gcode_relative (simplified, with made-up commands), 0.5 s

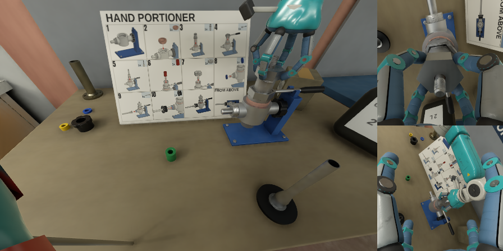R 333 -82 1408, 17 83 -53, 94 -29 -16, 126, tips 0 -73 123, 72 0 123, 0 72 123, -72 0 123. L 509 26 1119, 0 0 -100, 35 94 0, 49, tips 0 32 123, 32 0 123, 0 -30 123, -31 0 123. Base. Head 30 43. Camera 148 41 1228, 63 36 -68, 50 -87 0

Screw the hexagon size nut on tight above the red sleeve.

T2 G91 G1 X-0.9 Y0.1 Z-0.3 A-0.3 B-0.1 C-57.3 S32.8
T2 M100 (thumb) 0.0 -4.9 -2.0
T2 M100 (index) -6.4 0.0 -3.0
T2 M100 (middle) 0.0 6.0 -2.8
T2 M100 (ring) 5.9 0.0 -2.9
